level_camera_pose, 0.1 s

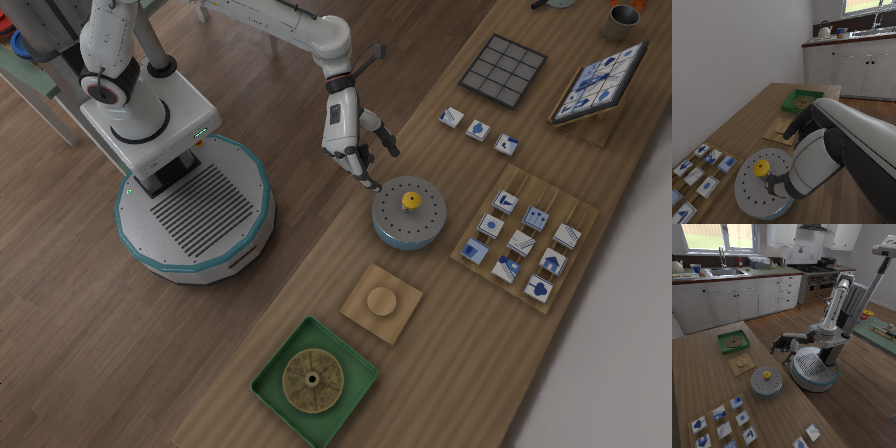R 82 884 530, 62 72 -30, -44 0 -90, 52, tips 21 15 177, 21 117 178, 9 62 106, -14 57 94, -30 55 85. Camera 1092, -3 91 41, 100 3 0
R520721383562572470456500410052t500500500i500500500m500500500r500500500l500500500

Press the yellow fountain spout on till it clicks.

done
